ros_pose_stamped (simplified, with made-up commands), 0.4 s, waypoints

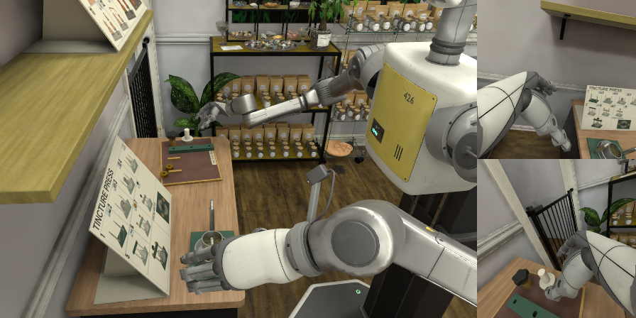R 554 -697 864, 77 12 -62, 16 -99 0, 49, tips 11 6 134, 16 95 136, 7 47 80, -11 44 71. L 563 310 1164, 16 -65 -74, -97 -24 0, 104, tips 9 10 133, 25 -112 135, 6 -113 135, -11 -113 131. Base. Camera 611 691 1600, -14 -82 -56, -99 15 2
right_pose: {position: {x: 0.5536, y: -0.6966, z: 0.8641}, orientation: {x: -0.898, y: -0.071, z: -0.433, w: 0.035}}
right_gripper: {position: 0.0489}
right_thumb: {thumb_x: 0.0113, thumb_y: 0.0063, thumb_z: 0.1340}
right_index: {index_x: 0.0162, index_y: 0.0955, index_z: 0.1357}
right_middle: {middle_x: 0.0067, middle_y: 0.0473, middle_z: 0.0801}
right_ring: {ring_x: -0.0107, ring_y: 0.0438, ring_z: 0.0709}
left_pose: {position: {x: 0.5627, y: 0.3104, z: 1.1638}, orientation: {x: 0.736, y: -0.575, z: 0.284, w: 0.220}}
left_gripper: {position: 0.1037}
left_thumb: {thumb_x: 0.0088, thumb_y: 0.0100, thumb_z: 0.1331}
left_index: {index_x: 0.0249, index_y: -0.1124, index_z: 0.1349}
left_middle: {middle_x: 0.0065, middle_y: -0.1126, middle_z: 0.1353}
left_ring: {ring_x: -0.0114, ring_y: -0.1132, ring_z: 0.1313}
base: {forward: 0.0000, left: 0.0000, turn_left: 0.000}

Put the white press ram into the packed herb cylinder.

right_pose: {position: {x: 0.5536, y: -0.6930, z: 0.8626}, orientation: {x: -0.898, y: -0.073, z: -0.432, w: 0.036}}
right_gripper: {position: 0.0490}
right_thumb: {thumb_x: 0.0116, thumb_y: 0.0061, thumb_z: 0.1340}
right_middle: {middle_x: 0.0068, middle_y: 0.0473, middle_z: 0.0802}
right_ring: {ring_x: -0.0107, ring_y: 0.0438, ring_z: 0.0710}
left_pose: {position: {x: 0.5627, y: 0.3102, z: 1.1638}, orientation: {x: 0.736, y: -0.575, z: 0.284, w: 0.220}}
left_thumb: {thumb_x: 0.0088, thumb_y: 0.0099, thumb_z: 0.1331}
left_middle: {middle_x: 0.0065, middle_y: -0.1125, middle_z: 0.1353}
base: {forward: -0.0001, left: -0.0004, turn_left: 0.000}
